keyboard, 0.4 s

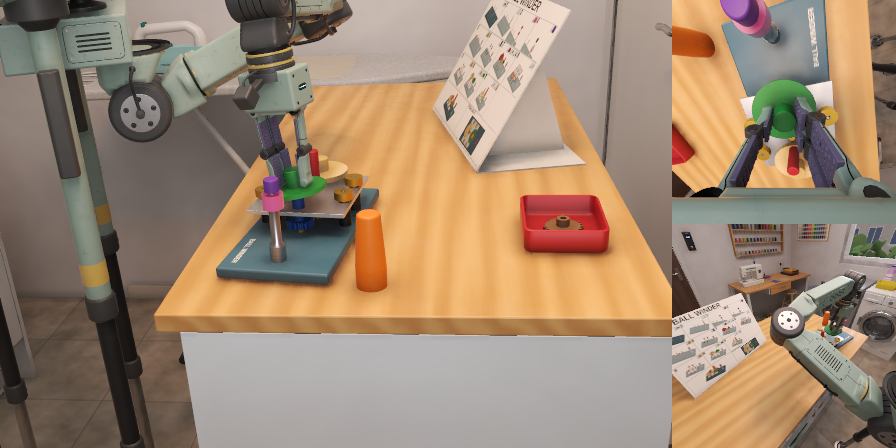R -84 368 1044, 11 99 -5, -87 12 47, 26. Base. Camera 473, -3 40 92, 100 6 0

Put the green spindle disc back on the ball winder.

> f4 s1 x7
